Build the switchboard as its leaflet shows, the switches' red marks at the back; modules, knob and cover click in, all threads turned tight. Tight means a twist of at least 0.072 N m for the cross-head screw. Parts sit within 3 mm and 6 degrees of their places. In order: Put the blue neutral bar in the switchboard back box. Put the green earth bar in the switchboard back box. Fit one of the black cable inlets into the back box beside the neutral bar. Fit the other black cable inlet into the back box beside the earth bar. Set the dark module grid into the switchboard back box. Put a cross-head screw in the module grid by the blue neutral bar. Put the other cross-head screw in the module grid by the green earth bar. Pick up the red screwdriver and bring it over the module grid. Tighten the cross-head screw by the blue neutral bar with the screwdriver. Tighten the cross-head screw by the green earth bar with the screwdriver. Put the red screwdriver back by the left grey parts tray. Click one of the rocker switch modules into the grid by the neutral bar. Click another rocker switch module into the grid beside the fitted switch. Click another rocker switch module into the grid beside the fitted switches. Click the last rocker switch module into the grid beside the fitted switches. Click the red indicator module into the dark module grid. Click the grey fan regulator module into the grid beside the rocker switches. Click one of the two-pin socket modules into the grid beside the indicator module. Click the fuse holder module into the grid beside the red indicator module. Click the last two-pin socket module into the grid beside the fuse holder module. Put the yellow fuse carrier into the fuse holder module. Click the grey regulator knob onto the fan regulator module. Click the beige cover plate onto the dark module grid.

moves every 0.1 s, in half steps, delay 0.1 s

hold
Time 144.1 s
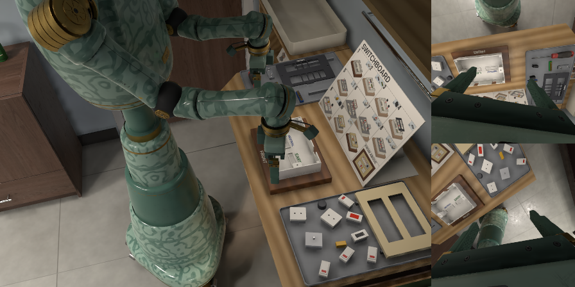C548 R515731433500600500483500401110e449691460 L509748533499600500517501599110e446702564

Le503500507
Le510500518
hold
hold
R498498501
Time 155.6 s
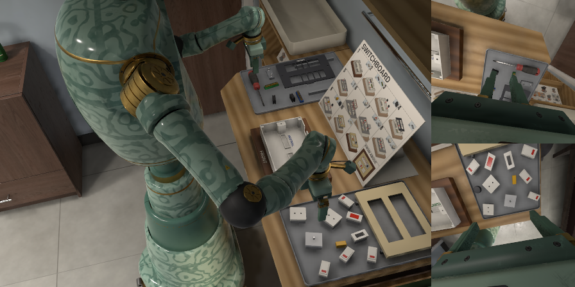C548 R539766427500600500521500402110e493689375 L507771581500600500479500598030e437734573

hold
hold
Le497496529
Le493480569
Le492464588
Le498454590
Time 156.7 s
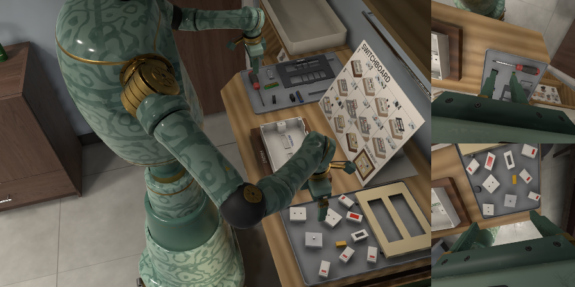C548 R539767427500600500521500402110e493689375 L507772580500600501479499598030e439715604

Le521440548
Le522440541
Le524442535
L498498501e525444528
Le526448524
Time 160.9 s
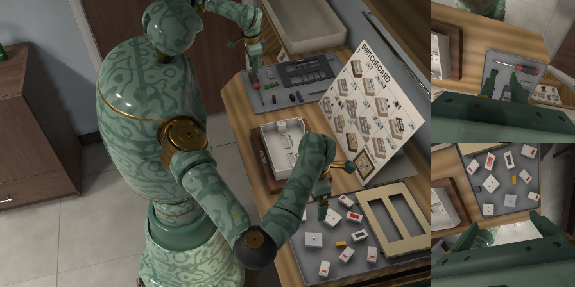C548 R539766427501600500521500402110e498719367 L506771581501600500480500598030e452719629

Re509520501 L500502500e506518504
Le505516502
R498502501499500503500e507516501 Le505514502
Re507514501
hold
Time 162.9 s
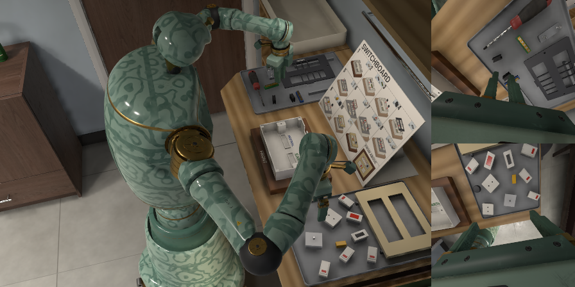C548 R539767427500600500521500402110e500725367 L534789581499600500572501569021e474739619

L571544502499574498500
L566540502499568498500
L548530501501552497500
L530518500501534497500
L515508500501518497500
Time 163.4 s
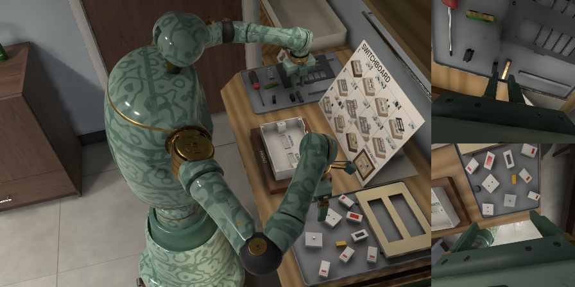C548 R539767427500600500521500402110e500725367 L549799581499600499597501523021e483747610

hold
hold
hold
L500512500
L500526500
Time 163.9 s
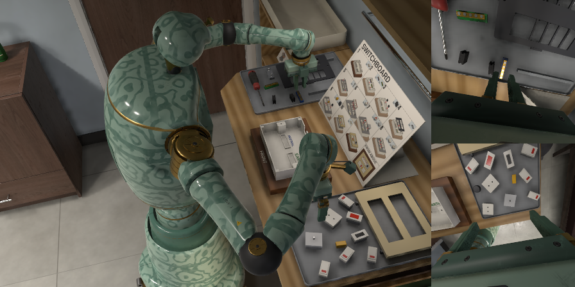C548 R539767427500600500521500402110e500725367 L550800581500600500598500520021e483748609

L499540498
L499546498
L499538498e496528491
L500522500
hold
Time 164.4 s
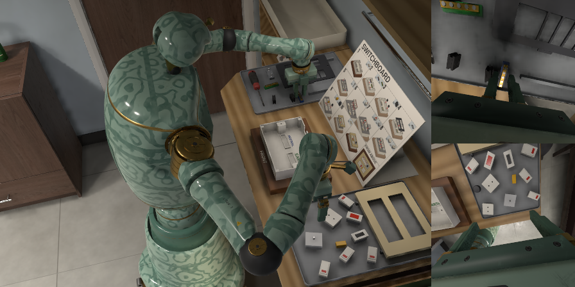C548 R539767427500600500521500402110e500725367 L550810581499600500598501520021e482754607

hold
hold
hold
L498500501500500500479
hold
hold
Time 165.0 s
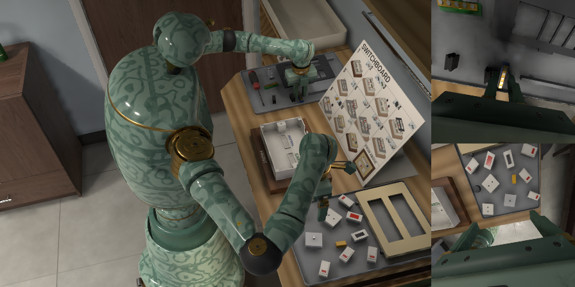C548 R539767427500600500521500402110e500725367 L550810581500600500598500520007e482754607

hold
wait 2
L500488500
L499476498
L498456496
L498440494
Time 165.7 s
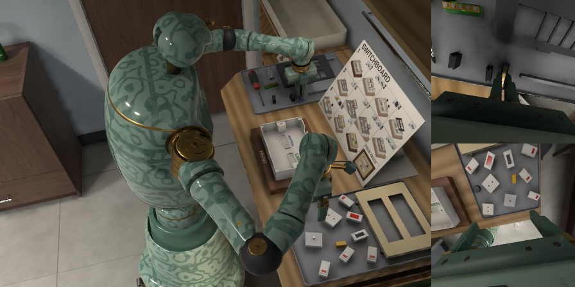C548 R539767427500600500521500402110e500725367 L550805581500600500598500520007e483752608

L492438475
L484446452
L477458427
L471466408
L466472397500502500500
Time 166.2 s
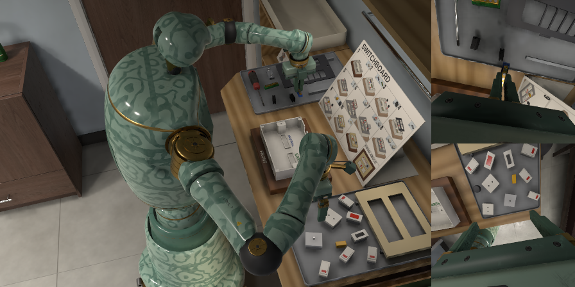C548 R539767427500600500521500402110e500725367 L545792566500600500598500520007e487745608

L466476395
L466482395
L467486392
L467492392498502501500e543496449
L465498393e541502443
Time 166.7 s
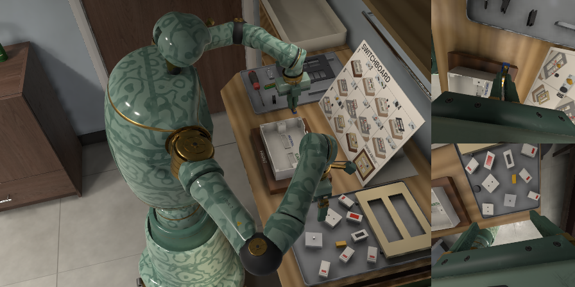C548 R539767427500600500521500402110e500725367 L536788538500600500598500519007e497742598

L468502401500502500500e537502440
L472506410
L479518435
L485530461
L493538483
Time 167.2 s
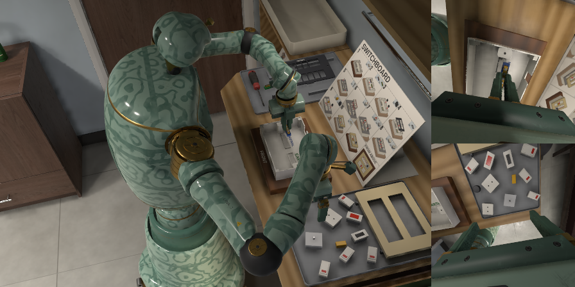C548 R539767427500600500521500402110e500725367 L530792518500600501598500518007e504744585

L498540494
L500532500
L500520500
L501510502
L498502501
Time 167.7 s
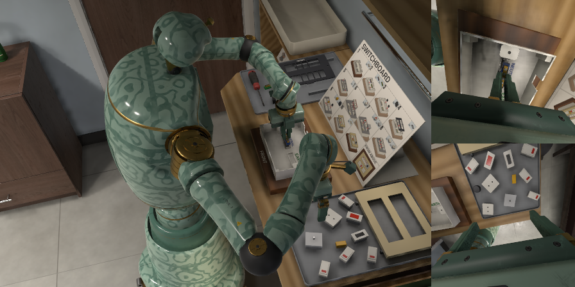C548 R539767427500600500521500402110e500725367 L530799517500600500598500518007e502749584

hold
hold
L498500501
L496502502
L494504502498502501500
L496506502
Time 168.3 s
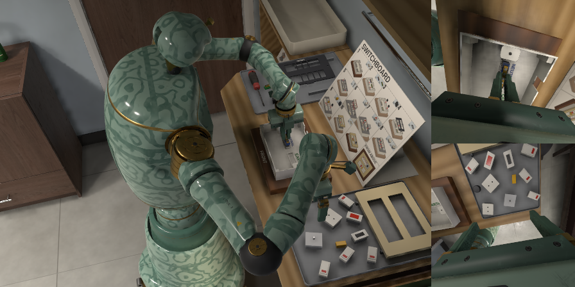C548 R539767427500600500521500402110e500725367 L529799518500600500598500517007e502750585

L498506501
L499504498
L499504498
L500504500
L498506501
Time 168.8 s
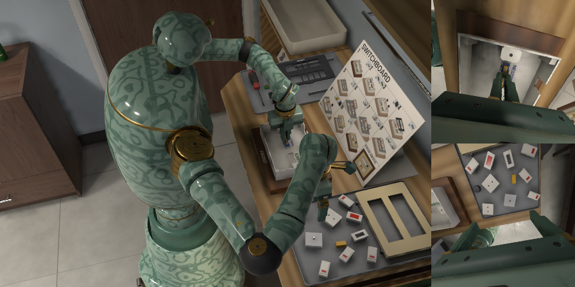C548 R539767427500600500521500402110e500725367 L529801518500600499599500517007e501751585

L498506501
L498506501
L500504500
hold
hold
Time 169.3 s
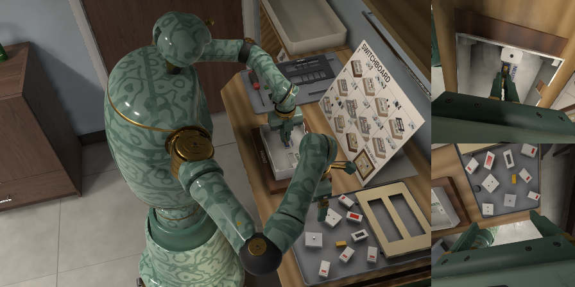C548 R539767427500600500521500402110e500725367 L529802518500600500598501517007e501752584

L500500500500500500519
hold
hold
hold
L498500501
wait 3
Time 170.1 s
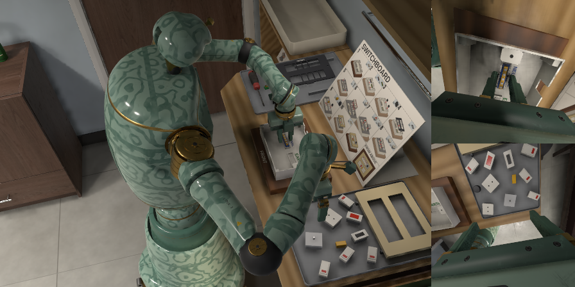C548 R539767427500600500521500402110e500725367 L529803518499600500598501517026e501752584

L500488500e500500500
L498474501
L498458505500502500500
L497448514500506500500
L497454538500520500500
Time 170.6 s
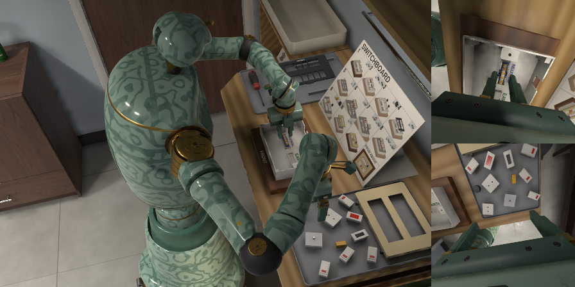C548 R539767427500600500521500402110e500725367 L529795519500600499599500515026e502747586

L496468567502532499500
L493484590500544500500e457504567
L490494604501552502500e440516574
L491504611501554502500
L492506612503556501500
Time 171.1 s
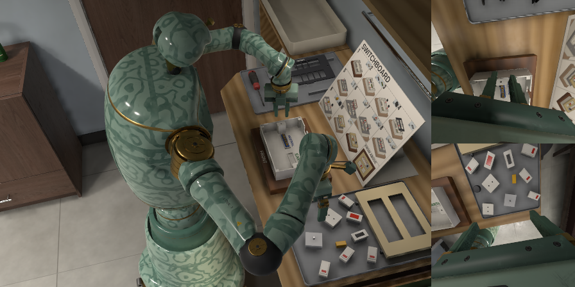C548 R539767427500600500521500402110e500725367 L527790543500600499597500475026e490747604

L490512613502556499500
L489514611500554500500
L491518611501554502500e425520543
L494518612503554501500e430518535
L491518611502554499500e432512529
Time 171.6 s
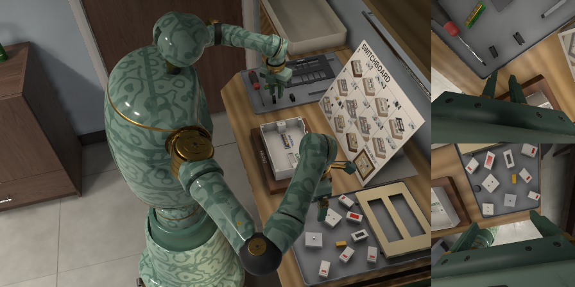C548 R539767427500600500521500402110e500725367 L525795573500600499572500431026e470752617

L491516611502554499500
L491516606502552499500
L493516595500548500500
L495512570503536501500
L497508543502522499500
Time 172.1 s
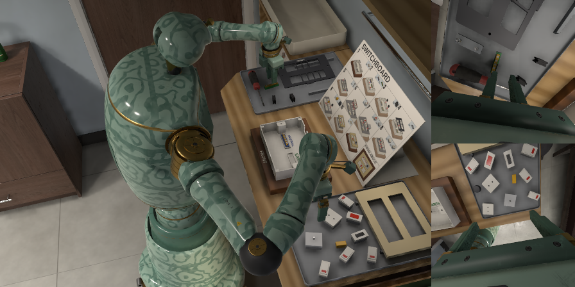C548 R539767427500600500521500402110e500725367 L524799598500600499536500407026e456752622

L497504519502510499500
L498502505500504500500
hold
hold
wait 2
L499498498
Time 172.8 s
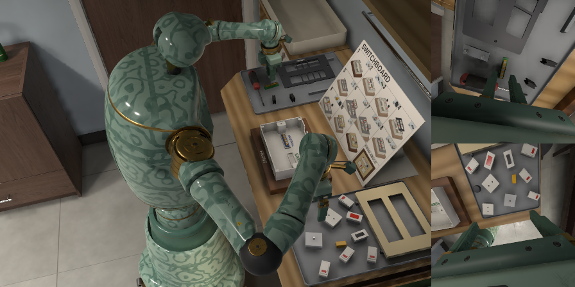C548 R539767427500600500521500402110e500725367 L523799601500600500532500405026e455752623

hold
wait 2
L500510500
L500524500
L499538503
L498546501
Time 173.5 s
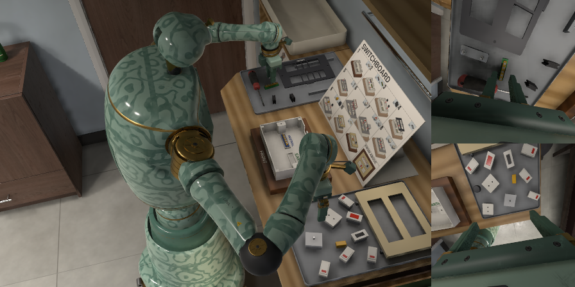C548 R539767427500600500521500402110e500725367 L523804601500600500532500405026e454754622

L500536500
L500520500
L500508500
hold
hold
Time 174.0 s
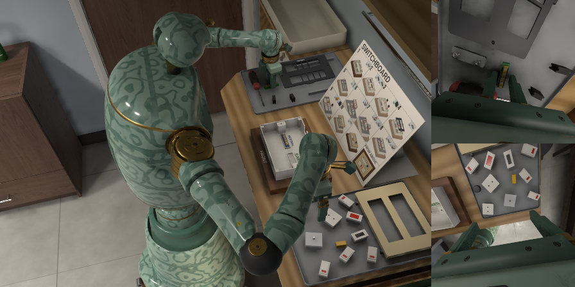C548 R539767427500600500521500402110e500725367 L523810601500600500532500405026e454757620

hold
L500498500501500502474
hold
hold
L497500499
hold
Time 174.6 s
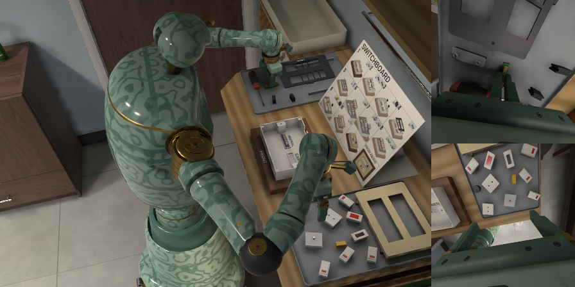C548 R539767427500600500521500402110e500725367 L524810601499600500532500405007e454757620

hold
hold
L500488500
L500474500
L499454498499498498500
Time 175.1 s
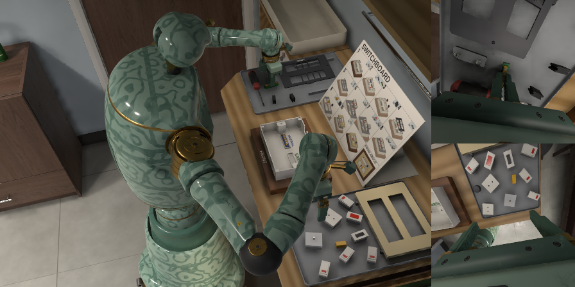C548 R539767427500600500521500402110e500725367 L524807601499600500532500405007e455756621

L501442491501496497500
L502444469500488500500
L504454444500478500500
L507466416500468500500
L508476398498462501500
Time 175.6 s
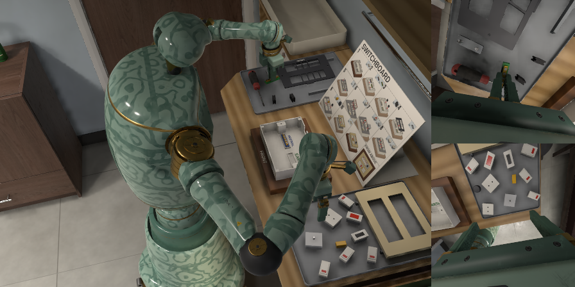C548 R539767427500600500521500402110e500725367 L525795589501600500546500411007e461750622

L510480391498458501500e564500472
L511480389500456500500e570498465
L510480387500456500500
L509482389498458501500
L509484389497458499500
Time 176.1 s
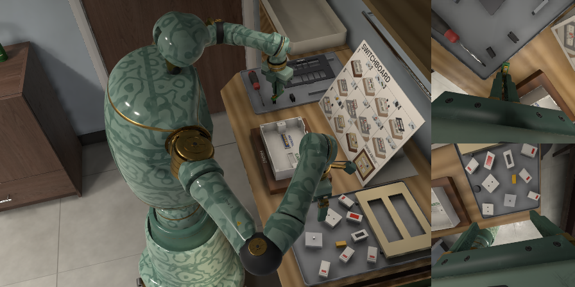C548 R539767427500600500521500402110e500725367 L527790560500600501577501436007e480748612

L509486389499456498500
L510490387499456498500e574486433
L510494387497456499500e569490427
L510498387497456499500e564490422
L511498389499456498500e559486416
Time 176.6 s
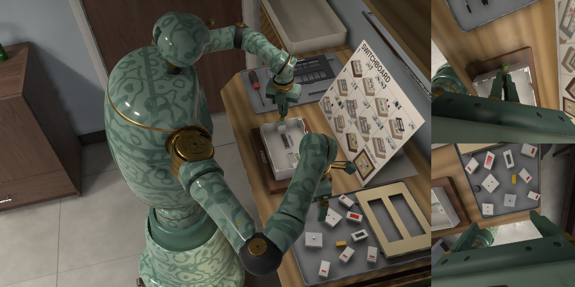C548 R539767427500600500521500402110e500725367 L530788530500600500596500471007e499744594

L511498389499456498500e553486410
L511498389497456499500
L509502394497458499500
L508506403497462499500
L506518428497472499500
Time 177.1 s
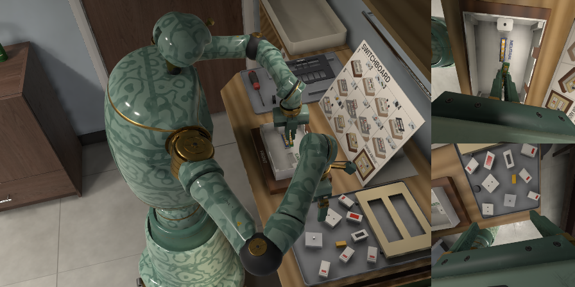C548 R539767427500600500521500402110e500725367 L532788501500600501600500509007e510740570

L504528455497482499500
L502538480
L500542496e491540493
L500534500
L501520502
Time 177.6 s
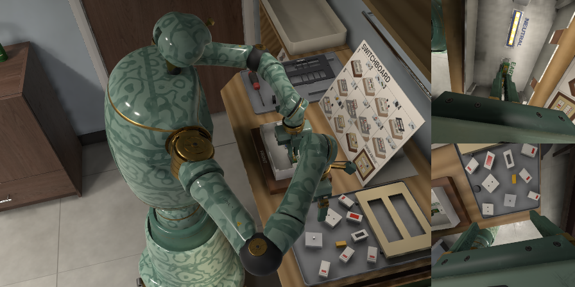C548 R539767427500600500521500402110e500725367 L533798495500600500598500517007e510746564

L498508501
L498502501
hold
L500500500
hold
L498502501
L498504501498500501500
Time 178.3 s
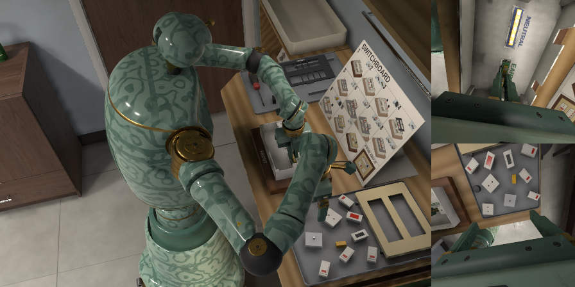C548 R539767427500600500521500402110e500725367 L533799495500600500599500517007e509748564

L498506501
L500504500
L500504500
L498504501
L498506501
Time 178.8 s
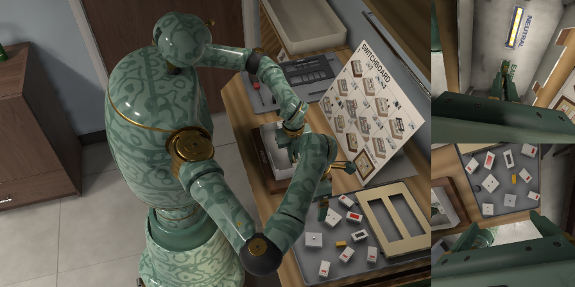C548 R539767427500600500521500402110e500725367 L533801495499600499599501517007e509749564

L500506500
L500506500
L500506500
hold
hold
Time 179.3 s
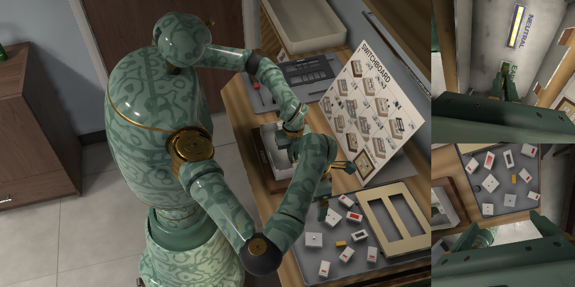C548 R539767427500600500521500402110e500725367 L533802495500600499599501517007e508749564

L500500500
hold
hold
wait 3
L498500501500500500517
hold
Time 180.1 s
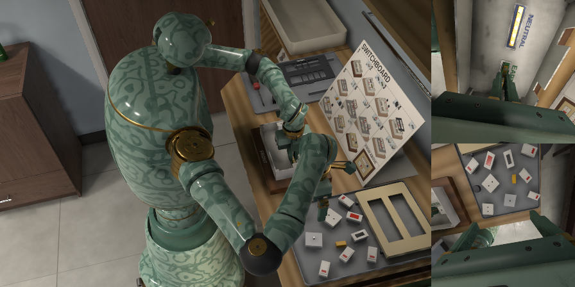C548 R539767427500600500521500402110e500725367 L533802495499600499598501517022e508749564

hold
hold
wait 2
L500488500
L500474500
L501458506502498499500
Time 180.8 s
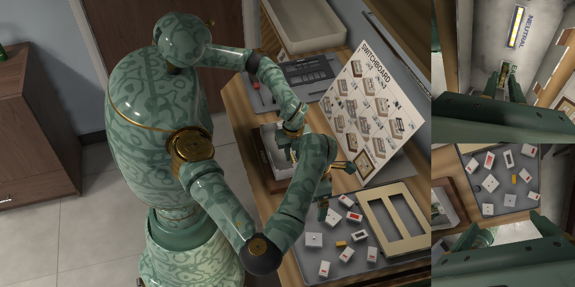C548 R539767427500600500521500402110e500725367 L533799495499600499598501517024e509748564

L501450517
L503456542
L506472569500498500500
L507486593500496500500
L511494606e470504587
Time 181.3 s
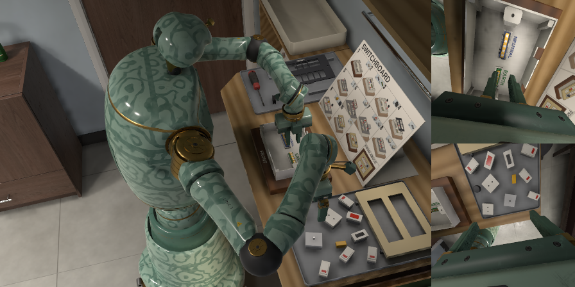C548 R539767427500600500521500402110e500725367 L534790509500600500598500519024e508741577

L511498613501496502500e461508586
L510502613501496502500
L511500613502496499500
L511500611502496499500
L511506611501496502500
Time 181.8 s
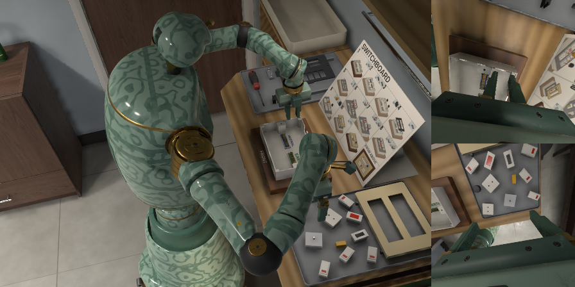C548 R539767427500600500521500402110e500725367 L538790539501600500597499523024e497741599

L510510609501496502500
L510518609500496500500e447516549
L511524606500496500500e448520542
L510528605502496499500e453516533
L510526594
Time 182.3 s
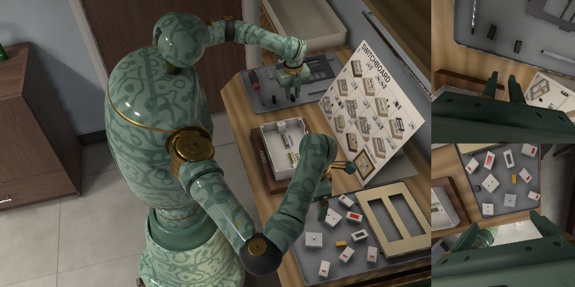C548 R539767427500600500521500402110e500725367 L541796568500600500597500526024e483745611

L507518571502498499500
L505512546
L501506522500498500500
L501500506
L500498500
